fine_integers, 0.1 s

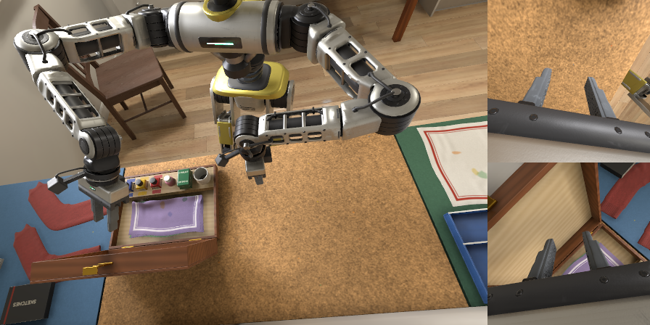R 598 -184 254, 62 -18 -76, -28 -96 0, 41. L 349 127 123, 0 0 -100, -95 -31 0, 51. Base. Camera 655 267 793, -43 -25 -87, -24 96 -16
59759,-18437,25359,28336,-3990,10344,4110,34950,12730,12280,-25381,18446,45,5122,0,0,0

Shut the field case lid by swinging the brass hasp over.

61028,-17119,26978,28279,-2089,11944,4110,34972,12766,12251,-25384,18441,45,5122,5,-2,1
